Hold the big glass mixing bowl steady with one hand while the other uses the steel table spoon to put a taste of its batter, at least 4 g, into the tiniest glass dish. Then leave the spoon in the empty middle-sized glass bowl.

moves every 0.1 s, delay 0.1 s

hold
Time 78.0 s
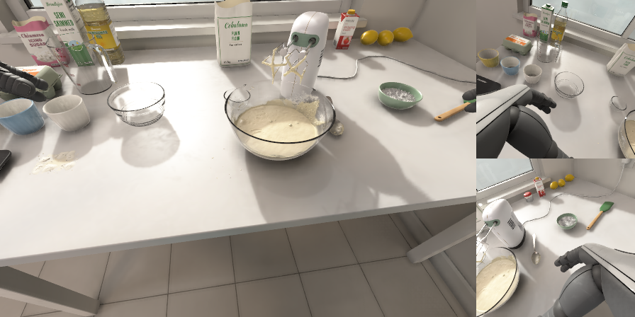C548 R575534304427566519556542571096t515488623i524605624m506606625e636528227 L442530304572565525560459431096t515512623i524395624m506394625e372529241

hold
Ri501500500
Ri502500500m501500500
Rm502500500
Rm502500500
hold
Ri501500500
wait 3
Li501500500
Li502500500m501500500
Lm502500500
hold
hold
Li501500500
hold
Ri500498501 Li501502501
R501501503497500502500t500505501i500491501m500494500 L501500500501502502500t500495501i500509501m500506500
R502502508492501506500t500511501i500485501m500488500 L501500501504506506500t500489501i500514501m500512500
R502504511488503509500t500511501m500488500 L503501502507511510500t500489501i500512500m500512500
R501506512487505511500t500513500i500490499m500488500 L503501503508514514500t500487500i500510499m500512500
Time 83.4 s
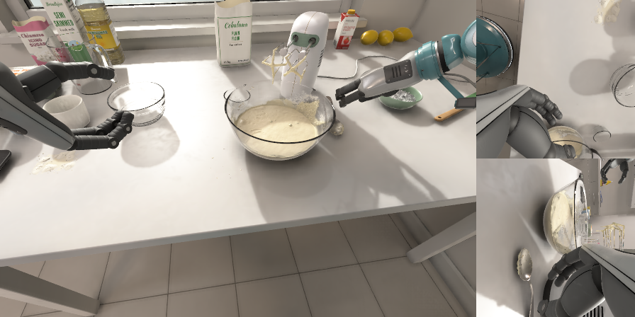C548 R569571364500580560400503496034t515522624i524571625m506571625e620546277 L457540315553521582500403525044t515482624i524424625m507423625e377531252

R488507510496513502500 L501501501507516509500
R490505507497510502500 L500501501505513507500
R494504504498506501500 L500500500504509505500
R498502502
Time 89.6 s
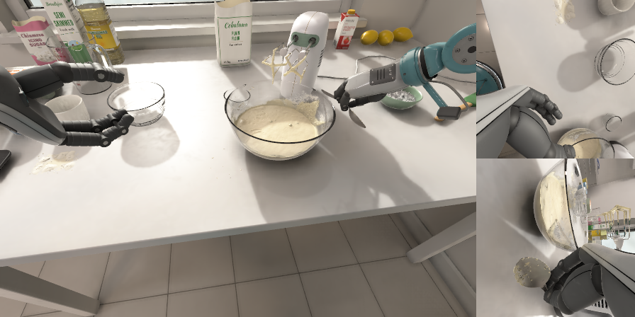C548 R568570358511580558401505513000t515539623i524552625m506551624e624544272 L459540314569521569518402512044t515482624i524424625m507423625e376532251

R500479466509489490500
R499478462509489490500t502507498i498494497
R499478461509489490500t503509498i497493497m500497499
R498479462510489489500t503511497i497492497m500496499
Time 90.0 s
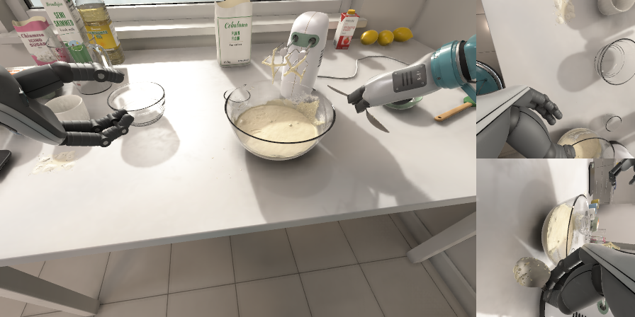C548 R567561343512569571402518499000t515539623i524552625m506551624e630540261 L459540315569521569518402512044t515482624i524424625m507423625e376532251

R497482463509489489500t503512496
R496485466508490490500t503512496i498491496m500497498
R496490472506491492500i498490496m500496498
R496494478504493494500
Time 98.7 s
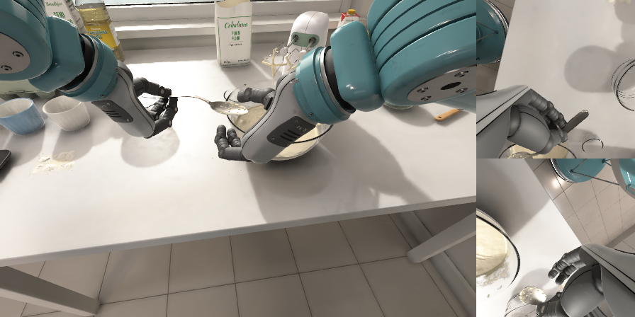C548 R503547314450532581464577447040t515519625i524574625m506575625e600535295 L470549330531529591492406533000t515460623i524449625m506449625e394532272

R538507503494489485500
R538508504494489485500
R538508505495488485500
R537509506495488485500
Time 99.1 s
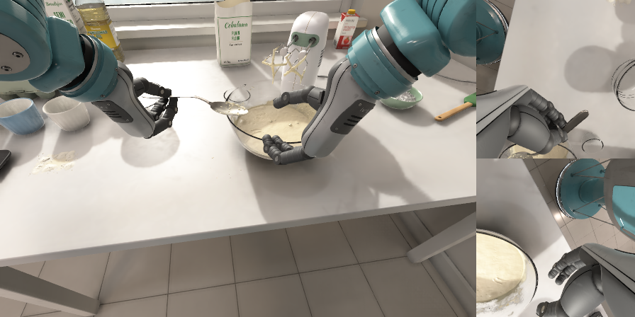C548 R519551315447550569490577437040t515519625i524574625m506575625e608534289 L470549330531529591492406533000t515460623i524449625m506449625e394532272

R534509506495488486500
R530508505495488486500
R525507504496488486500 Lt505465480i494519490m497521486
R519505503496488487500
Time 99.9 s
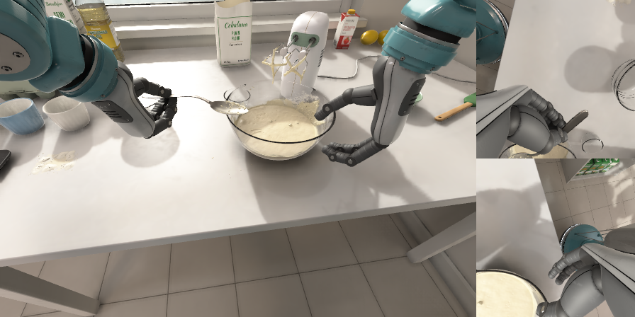C548 R537556317449571548531567433040t515519625i524574625m506575625e610534288 L470549330531529591492406533000t515460623i523449625m507449625e394532272

hold
R499501500t500505500i500497500m501497500
R498505502t500507500i500495500m501495500 L504500503500501502500
R497510504 L508501506500501505500
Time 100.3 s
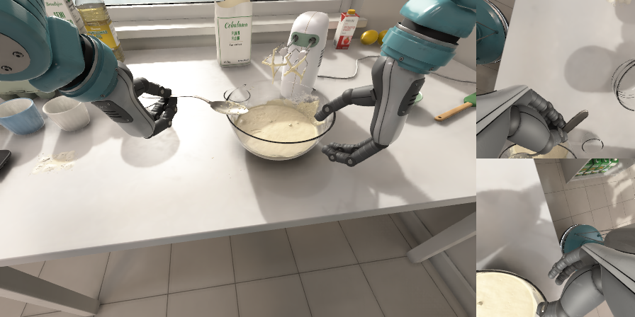C548 R537557317449572548531567433034t515523625i524572625m507572625e610534288 L470549330531529591493406533000t515460623i523449625m507449625e394531272

R495516506t500505500i500495500m500495500 L513501510499501507500
R493519507t500505500i500495500m500495500 L516501512499502509500
R493517506t500505500i500495500m500495500e498504502 L519502514499502511500
R496513505t500505500i500495500m500495500 L521503515500502512500e532486516
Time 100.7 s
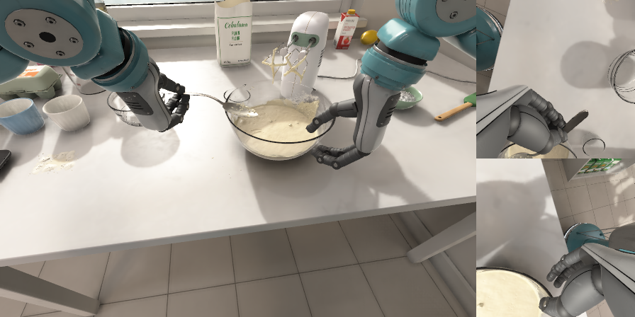C548 R535564320449572548531567432022t515529625i524566625m507566625e609537289 L477550335529534589506406534000t515460623i523449625m507449625e404528279

R498507503t500504500i500495500m500495500 L522503515500502513500
Rt500505500i500495500m500495500 L523503515500502514500
Rt500505500i500495500m500495500 L524504516500502514500
Rt500505500i500495500m500495500 L524503516500502514500
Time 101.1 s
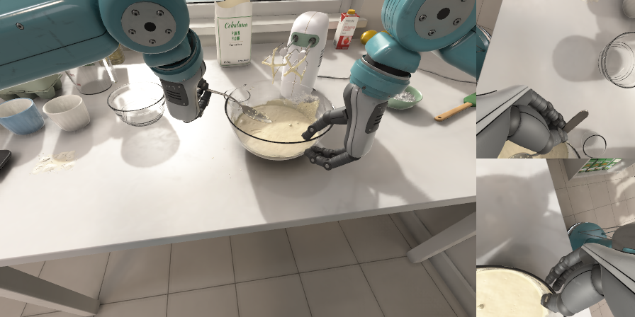C548 R534566321449572548531567433011t515534625i524560625m507560625e609537289 L486552342524540588526410534000t515460623i523449625m507449625e420523285

Rt500505500i500495500m500495500 L523503514500502513500
Rt500505500i500495500m500494500 L521502513501501512500
Rt500500499i500494500m500494500 L519503512501501511500
Rt500502499m500497500 L517502510501501510500
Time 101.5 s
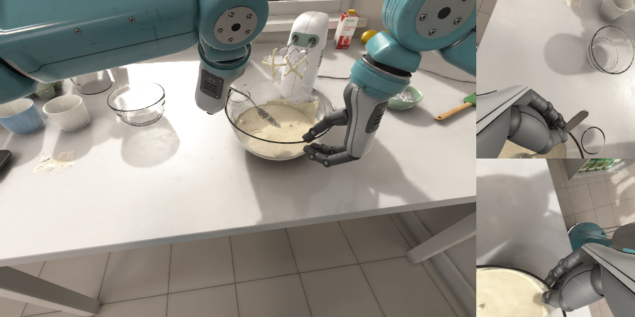C548 R534566321449572548531567433003t515537625i525555626m507554626e609537289 L495553348518544588543416533000t515460623i523449625m507449625e436520287

Rt500509497i499497498m499498498 L514502508501501508500
Rt501515495i498495497m499497497 L510502506501501506500
Rt502519493i497494496m499495496 L505501503501500503500t504465480i496518491
Rt502517494
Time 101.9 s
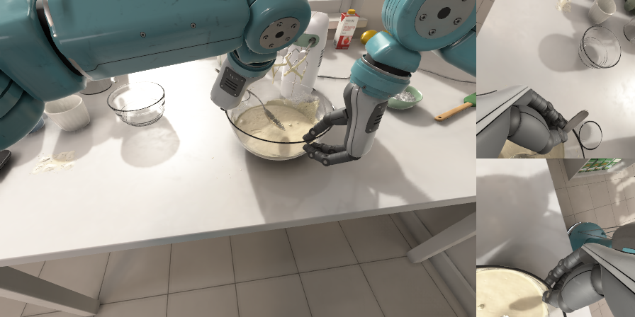C548 R534566321449572548531567432000t515538624i524554625m506552624e608537289 L500554351515544588551420531000t515460623i523449625m507449625e445519287

Ri498493497 L500500500500500500500
L500500500
hold
Rt501516495 L502501500
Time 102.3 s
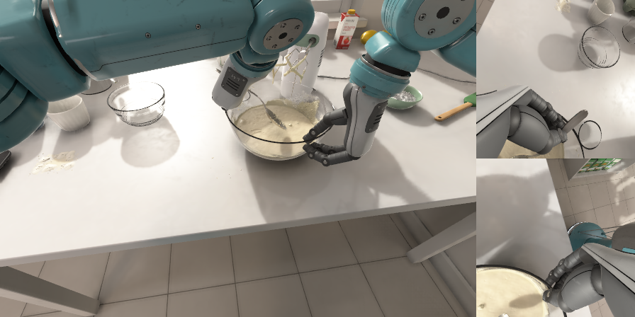C548 R534566321449572548531567432000t515539624i524554625m506553624e608537289 L500554351515544588551420531000t515460623i522449625m507449625e445519287

L508507505501500503500
L514514510502501505500
L517520510502503506500
L515521509502505504500
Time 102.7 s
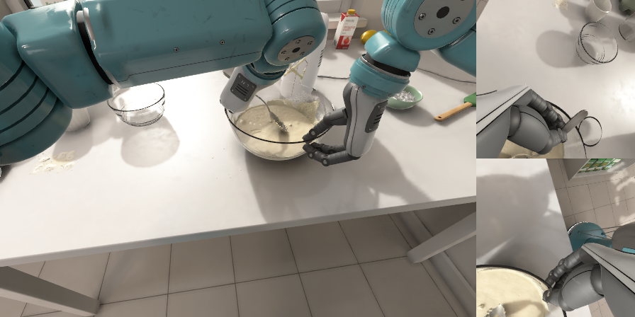C548 R534566321449572548531567432000t515539625i524554625m506553624e608537289 L504559354514543589556423529000t515460623i522449625m507449625e452522287

L512518506501506498500
L508513503500506492500
L505507501501506488500
L505503499502505485500
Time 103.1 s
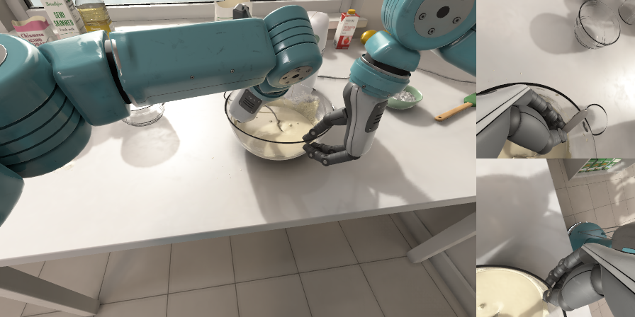C548 R534566321449572548531567432000t515539625i524554625m506553624e608537289 L509565356525540588552418523000t515460623i522449625m507449625e450527288

L502495498501503483500e474503502
L499488497499501481500e473501501
L495483496497501481500e469501499
L492482494496502481500
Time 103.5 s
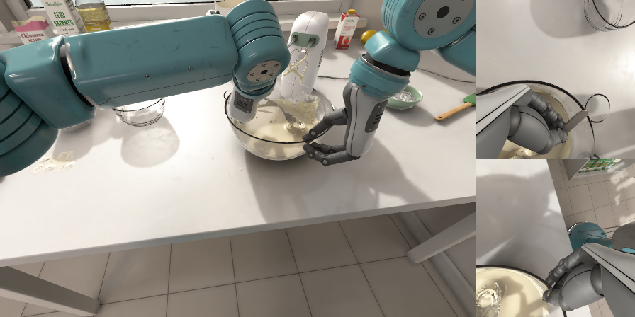C548 R534566321449572548531567432000t515539625i524554625m506553624e608537289 L509561354537533587529407523000t515460623i522449625m507449625e438528289

L486481492496502481500
L481484492496501481500
L477487495497501481500
L474491498498500483500
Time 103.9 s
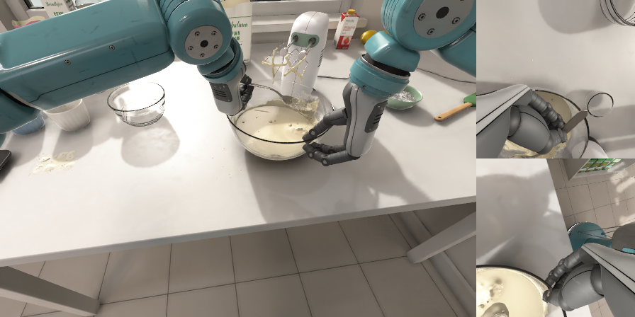C548 R534566321449572548531567432000t515539625i524554625m506553624e608537289 L502554351547525585503404527000t515460623i522449625m507449625e422532287

L471496503499499487500t504466481
L470501507500497491500
L471505512500495494500
L471508516501494497500m497522485
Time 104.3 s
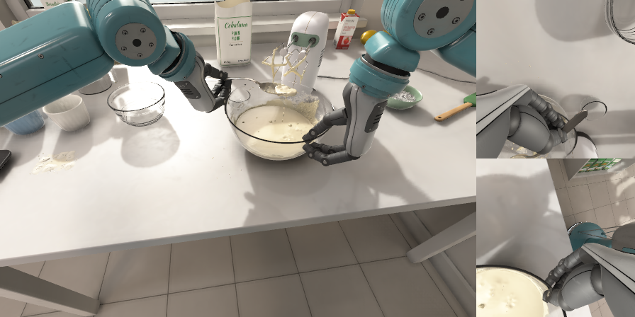C548 R534566321449572548531567432000t515539625i524554625m506553624e608537289 L490553354547519586487405528000t515460623i522449625m507449625e410537282

L473510521501492499500
L475511524500490500500
L479513527500488500500
L482514529500488500500
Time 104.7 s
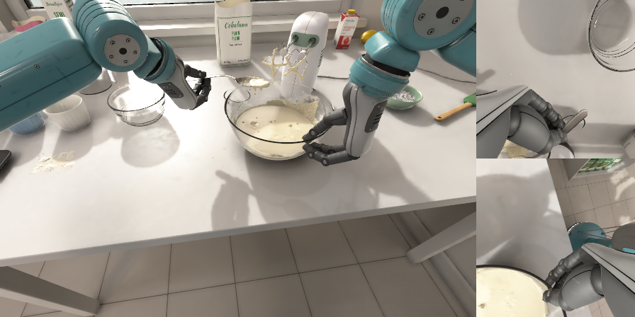C548 R534566321449572548531567432000t515539625i524554625m506552624e608537289 L478558365534518592483405525000t515460623i522449625m506450625e408540282

L485513529500488500500
Rt500516494m500496499 L487513528500487500500
L490513526500488500500
L493512523500489500500
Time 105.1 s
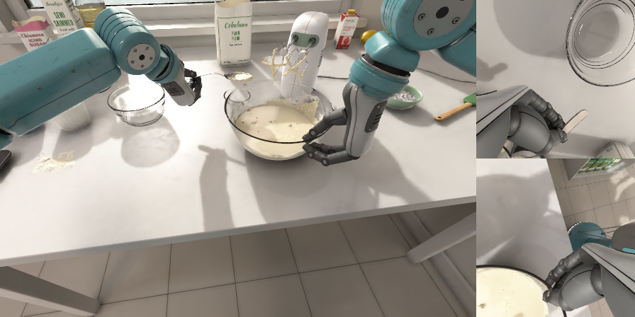C548 R534566321449572548531567432000t515539625i524554625m506553624e608537290 L472564377518518597479405522000t515460623i522449625m506450625e415542284

L495510519501491501500
L497507514501493501500
L498504508500496500500
Lt503466481i497518491
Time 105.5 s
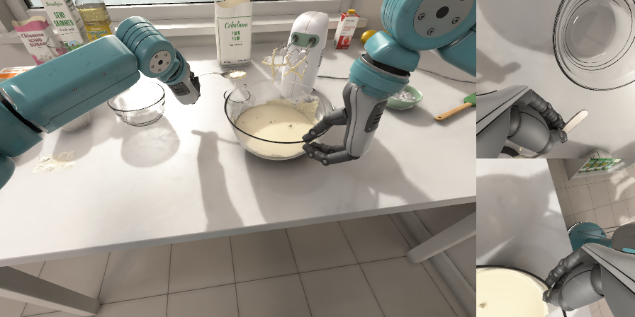C548 R534566321449572548531567432000t515539625i524554625m506553625e608537289 L470568383507518598477405519000t515460623i522449625m506450625e421542286

hold
hold
Li496516492
hold
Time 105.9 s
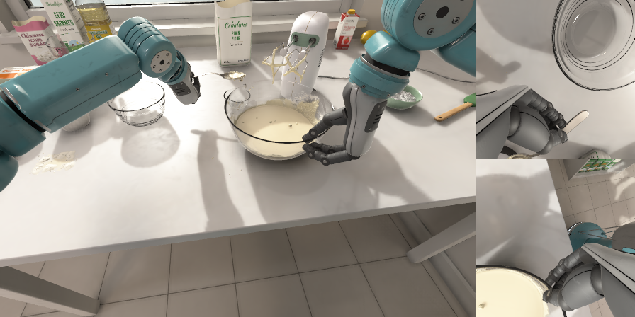C548 R534566321449572548531567432000t515539625i524554625m506553625e608537289 L470568383507518598477405519000t515460623i524449625m506449625e421542286

hold
hold
hold
hold
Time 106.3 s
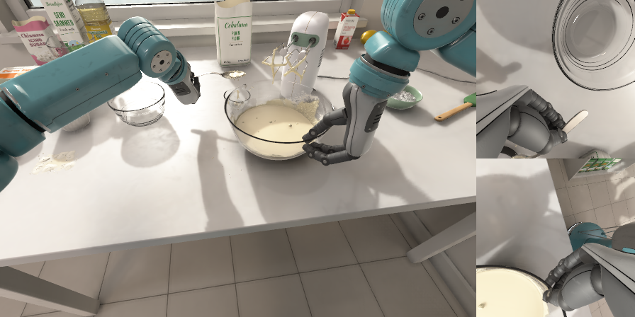C548 R534566321449572548531567432000t515539625i524554625m506553625e608537289 L470568383507518598477405519000t514460623i522449625m506449625e421542286

hold
hold
hold
hold
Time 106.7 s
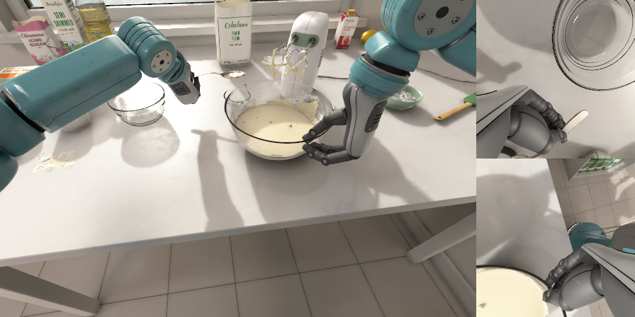C548 R534566321449572548531567432000t515539625i524554625m506553625e608537289 L470568383507518598477405519000t514460623i522449625m506449625e421542286

hold
Ri499494498m499495497
hold
hold
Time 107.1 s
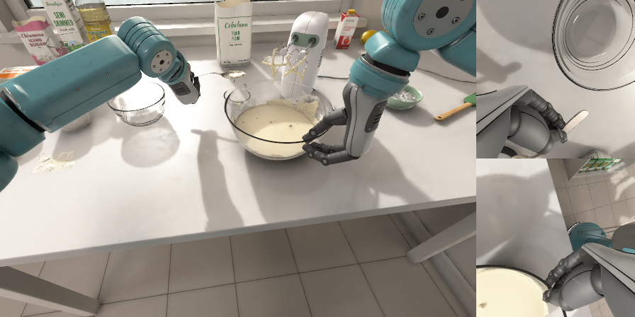C548 R534566321449572548531567432000t515539625i524554625m506552624e608537289 L470568383507518598477405519000t514460623i522449625m506449625e421542286

hold
hold
hold
hold
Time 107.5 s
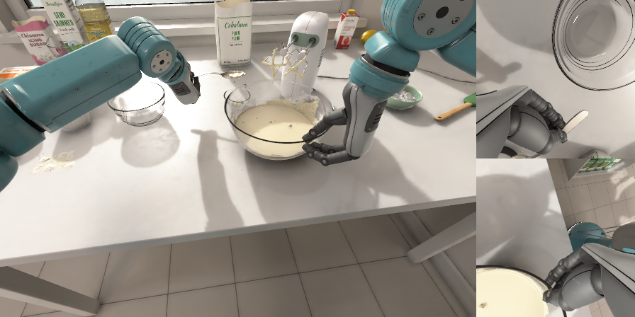C548 R534566321449572548531567432000t515539625i524554625m505552624e608537289 L470568383507518598477405519000t514460623i522449625m506449625e421542286

hold
L497496500502500506500
L494493501504500513500
L495491502504501516500e505486502
